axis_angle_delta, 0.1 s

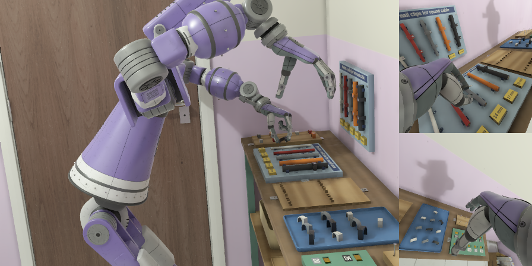R 423 -414 359, 0 0 -100, 96 -29 0, 96, tips 15 -12 123, 21 106 124, 4 106 125, -13 107 122. L 471 247 72, 4 -42 -90, -87 43 -24, 15, tips 15 -26 124, 15 -68 126, 6 -44 63, -10 -42 57. Base. Camera 154 -1756 626, 1 97 -25, 100 -3 -8

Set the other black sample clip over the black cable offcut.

right position: 0.0 0.0 0.0; thumb: 0.0 0.0 0.0
left position: 0.0 -1.6 0.0; rotation: 0.56 -0.68 -0.47 9.2; gripper: 0.1; thumb: 0.0 -0.8 -0.1; index: 0.1 0.8 -0.3; middle: 0.0 0.0 0.0; ring: 0.0 -0.1 -0.1
base: 0.0 0.0 0.0
